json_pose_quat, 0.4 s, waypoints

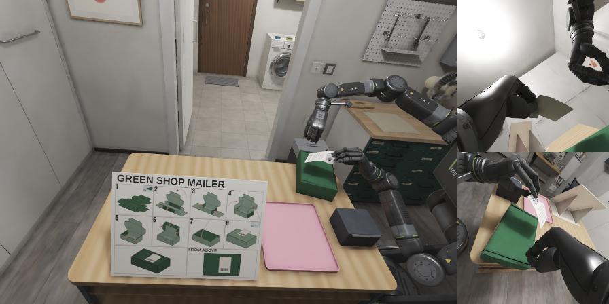R 594 -131 1006, -4 1 -100, 14 99 0, 0, tips 13 41 123, 22 49 125, 4 52 125, -12 51 122, -28 53 109. L 535 31 1049, 98 7 -20, -20 9 -97, 0, tips 14 -44 123, 19 -53 126, 3 -54 125, -11 -45 119, -27 -51 109. Base. Camera 804 836 1564, 15 -78 -61, -96 -27 10
{"right": {"position": [0.594, -0.131, 1.006], "rotation": [0.019, -0.070, -0.997, -0.001], "gripper": 0.000, "thumb": [0.013, 0.041, 0.123], "index": [0.022, 0.049, 0.125], "middle": [0.004, 0.052, 0.125], "ring": [-0.012, 0.051, 0.122], "little": [-0.028, 0.053, 0.109]}, "left": {"position": [0.535, 0.031, 1.049], "rotation": [0.485, -0.537, 0.557, -0.407], "gripper": 0.000, "thumb": [0.014, -0.044, 0.123], "index": [0.019, -0.053, 0.126], "middle": [0.003, -0.054, 0.125], "ring": [-0.011, -0.045, 0.119], "little": [-0.027, -0.051, 0.109]}, "base": [0.000, 0.000, 0.000]}

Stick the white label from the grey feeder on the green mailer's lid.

{"right": {"position": [0.594, -0.132, 1.006], "rotation": [0.019, -0.070, -0.997, -0.002], "thumb": [0.014, 0.044, 0.122], "index": [0.022, 0.051, 0.125], "middle": [0.004, 0.051, 0.124], "little": [-0.028, 0.052, 0.109]}, "left": {"position": [0.544, -0.042, 1.021], "rotation": [0.536, -0.600, 0.484, -0.343], "thumb": [0.020, -0.073, 0.107], "index": [0.019, -0.033, 0.116], "middle": [0.004, -0.045, 0.120], "ring": [-0.012, -0.045, 0.120], "little": [-0.028, -0.051, 0.109]}}
